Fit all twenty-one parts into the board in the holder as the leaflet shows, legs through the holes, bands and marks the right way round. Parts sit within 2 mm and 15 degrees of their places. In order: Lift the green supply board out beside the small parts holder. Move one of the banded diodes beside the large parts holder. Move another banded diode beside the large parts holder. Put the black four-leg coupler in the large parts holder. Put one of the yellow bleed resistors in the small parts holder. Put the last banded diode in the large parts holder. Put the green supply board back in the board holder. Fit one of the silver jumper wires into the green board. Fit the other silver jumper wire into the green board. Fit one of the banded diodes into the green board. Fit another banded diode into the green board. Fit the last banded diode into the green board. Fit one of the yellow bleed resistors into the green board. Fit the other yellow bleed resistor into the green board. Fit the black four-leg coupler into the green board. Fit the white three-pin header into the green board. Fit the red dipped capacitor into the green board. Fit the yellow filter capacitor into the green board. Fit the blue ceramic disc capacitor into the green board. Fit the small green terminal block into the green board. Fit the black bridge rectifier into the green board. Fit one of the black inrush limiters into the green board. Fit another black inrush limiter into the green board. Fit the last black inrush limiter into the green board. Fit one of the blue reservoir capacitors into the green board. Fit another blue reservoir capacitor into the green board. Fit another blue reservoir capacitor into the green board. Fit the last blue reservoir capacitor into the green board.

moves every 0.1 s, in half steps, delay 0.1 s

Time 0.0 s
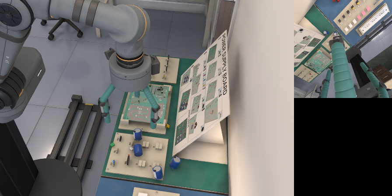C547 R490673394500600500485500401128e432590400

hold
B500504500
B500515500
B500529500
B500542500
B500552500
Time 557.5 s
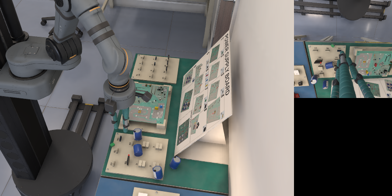C547 R478726426499600501442499582027e446617460

R484500486500534500500
R482500486500536500500
R484500486500536500500
R484500488500536500500
R484502488500536500500
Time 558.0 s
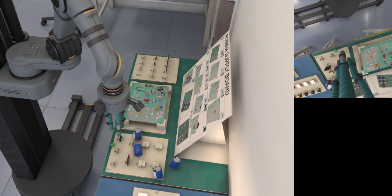C547 R474726423499600501473499596027e444617459

R484504488498536500500
R486508490498536500500
R486510490500534500500
R489512491500532502500
R491514491500530502500
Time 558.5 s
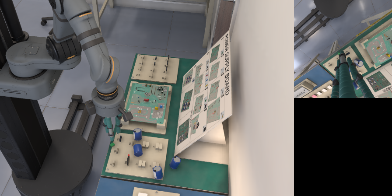C547 R470728420500600501507499600027e443617457

R493514493498528500500
R493516495498526500500
R496518499500520500500
R498518498500518500500
R498518498500514500500
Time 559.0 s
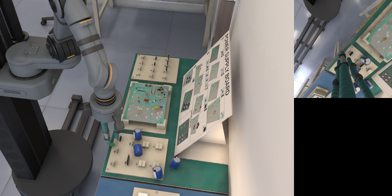C547 R468732418499600501530499595027e444619455

R498518500500510500500
R500516500
R500514500
R500508500
hold
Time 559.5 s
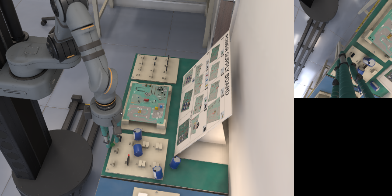C547 R468737418499600501537499593027e445621453

hold
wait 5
R500500502498500498500
R501504504
R499508504
R500510500
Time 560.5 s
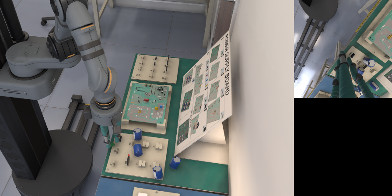C547 R468737419500600500536500593027e445621453

R500510500
R500510500
R500508500
R500506500
hold
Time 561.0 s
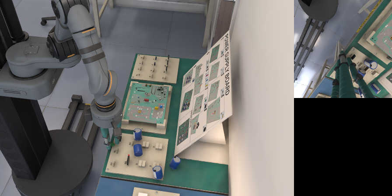C547 R468740419500600500536500593027e446622452

hold
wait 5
R500500498498502500500
R500500498496502503500
hold
hold
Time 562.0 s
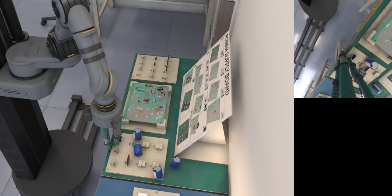C547 R468740418499600499537502593027e446622452

hold
R500500500498500500489
hold
R500500500500500500500
R500500500
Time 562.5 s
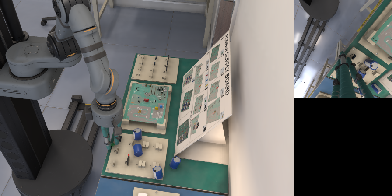C547 R468740419499600497537503593020e446622453

hold
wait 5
R500498500
hold
R500496500
R500494500
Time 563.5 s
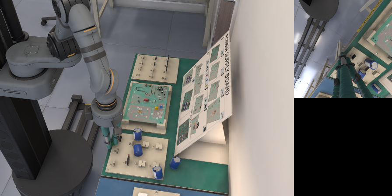C547 R468739419499600498537502593018e446622453

R500492500
R500492500
R500490500500498500500
R500488500500494500500
R500490500500488500500
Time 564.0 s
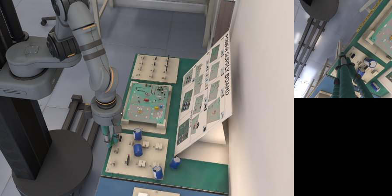C547 R468737419499600498537503593018e445621454

R500494500502482502500
R500498500502476502500
R502498498500472500500
R500496498500468500500
R502496498500466502500
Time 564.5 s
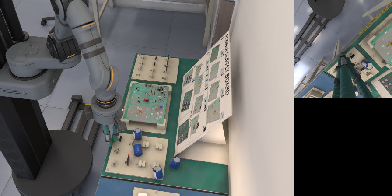C547 R468736418499600498519502598018e445620454

R502498498502464502500
R502498498502464500500
R502496498500464500500
R502496498500464500500
R502498498502464502500
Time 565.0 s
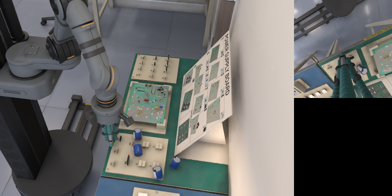C547 R468735418499600498484501599018e445619453

R502500498502466502500
R504500497500466500500
R504498497500464500500
R501498496502464500500
R501500496502464500500
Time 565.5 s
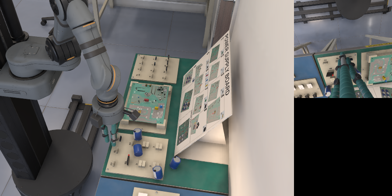C547 R469734417498600499452500588018e445619452

R501500496502464500500
R504498497500464502500
R504498497500464502500
R502500498502466500500
R502500498502466500500
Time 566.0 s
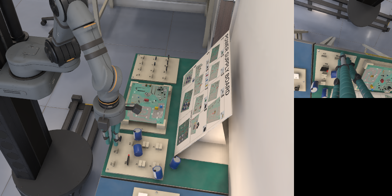C547 R470734416498600499424499565018e445619451

R502500498502464500500
R504500497502464500500
R503500495500464500500
R503500495500464500500
R502500498502464500500
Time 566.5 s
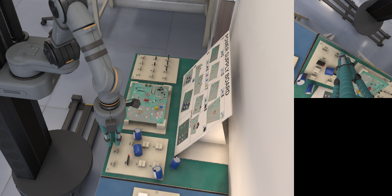C547 R471734415498600500407498536018e445619449

R502500498502464500500
R503500495502464500500
R503500495502466500500
R504500497500466500500
R502500498500464500500
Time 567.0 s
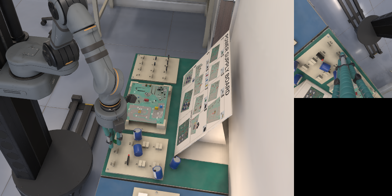C547 R471734414498600501400498502018e445619447

R502498498502464500500
R501500496502464500500
R503500495502464500500
R504500497502464502500
R504500497502464500500
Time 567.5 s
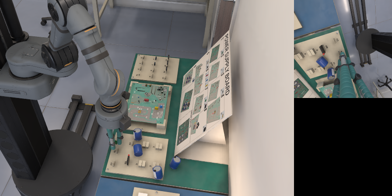C547 R472734414498600501405498468018e445619445

R501500496500466500500
R501500496500466500500
R504500497502464500500
R504500497502466500500
R502500498502480500500
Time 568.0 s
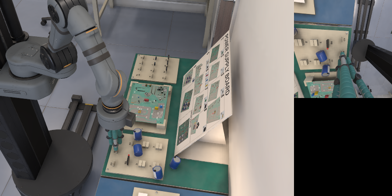C547 R473734413497600501422498437018e446619444

hold
hold
R500500498500486500500
R501500496500470500500
R503500495502464500500
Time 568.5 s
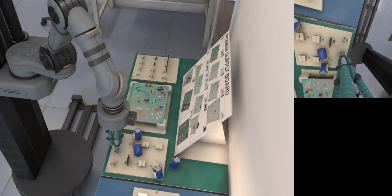C547 R473734413497600502431499428018e446620443

R504500497502464500500
R502500498502464500500
R502500498502464500500
R502500498502464498500
R502500498502464498500
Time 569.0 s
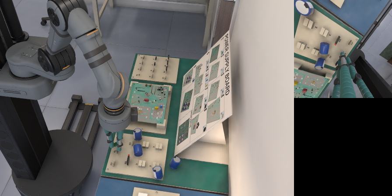C547 R474734412496600502460501408018e446620441

R501500496502464500500
R503500495502464500500
R504500497502464500500
R502500498502466500500
R502500498500466500500
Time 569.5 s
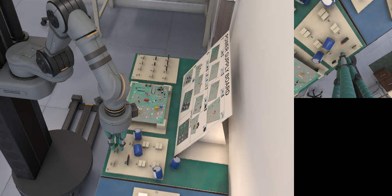C547 R474734411496600503494503400018e446620439

R503500495502464500500
R504500497502464500500
R502500498502464498500
R502500498502464498500
R502500498502464500500
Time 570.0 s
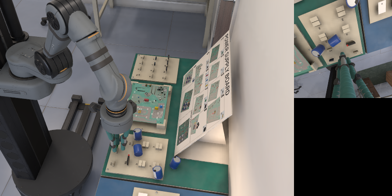C547 R475734410496600503529504404018e446620438

R502500498502466500500
R502500498502466500500
R502500498502468498500
R502500498502470498500
R500500498502474500500
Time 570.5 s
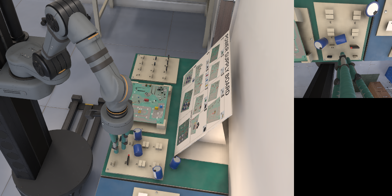C547 R476734409496600504559505419018e445621436

R500500500502476500500
R502500500500478500500
R502500500500482500500
R500502500500486500500
R500506498500490500500
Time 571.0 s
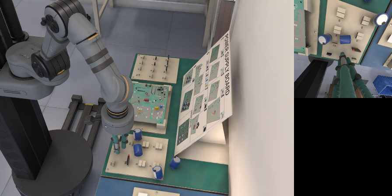C547 R476734409495600504575506434018e445621436

R500512498
R500514500
hold
hold
hold
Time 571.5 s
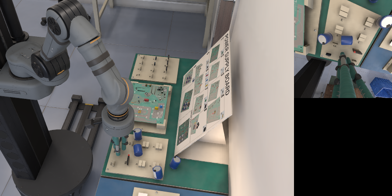C547 R476736409495600504578506438018e446622435

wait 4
R500500500500500498500
R498500502
R496502503
R500504502
R502504500
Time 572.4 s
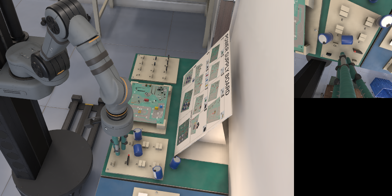C547 R475736409496600503578505438018e446621435

hold
hold
hold
R500502500500502500505
hold
hold
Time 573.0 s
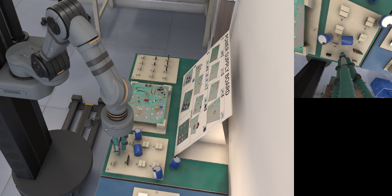C547 R476737409496600503578505437019e446622435

hold
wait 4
R500496500
R500494500
R500492500
R500490500
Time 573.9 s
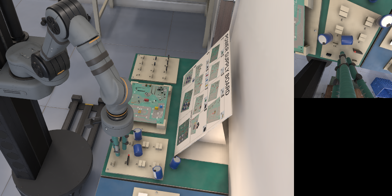C547 R476736409496600503577505437023e446621435

R500488500500502498500
R500488500499504496500
R500490500501508494500
R500494500505514491500
R500496500506520487500
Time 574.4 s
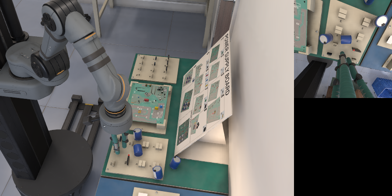C547 R476733410499600504575503434023e443620436

R500496500508524485500
R498496500510526483500
R498498500510528483500
R500498498512528482500
R500498500514528482500
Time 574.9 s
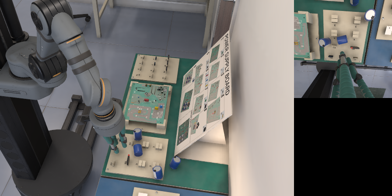C547 R475732409515598510558499419023e436618434

R498496498514528484500
R498496500516528484500
R498498500516526484500
R498498498518526483500
R498498498518526483500
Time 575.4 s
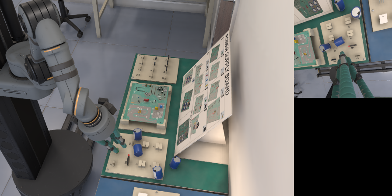C547 R475732409533593517535504406023e429618429

R498498498518526485500
R498498500520526485500
R498498498522524485500
R498498498522524485500
R496498499524524487500
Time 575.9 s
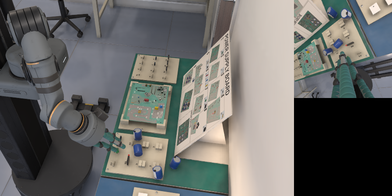C547 R475731409551583523512519403023e424620421

R496498501524522487500
R498498498524522487500
R498498498526520486500
R498498498526520486500
R495498497527520488500
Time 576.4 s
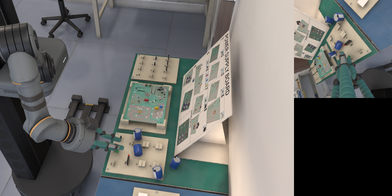C547 R474730409566570529495542409023e418625410

R496498499527518488500
R496498499529516488500
R498498498531516488500
R498500498531516490500
R496500501529514490500
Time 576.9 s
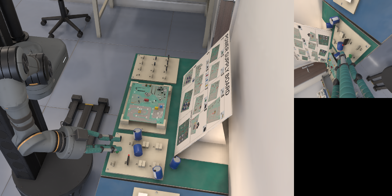C547 R473730408578553533487566426023e412633398

R496500501531514488500
R496500499533514487500
R495502497533512489500
R496502499531510490500
R498504500531508490500
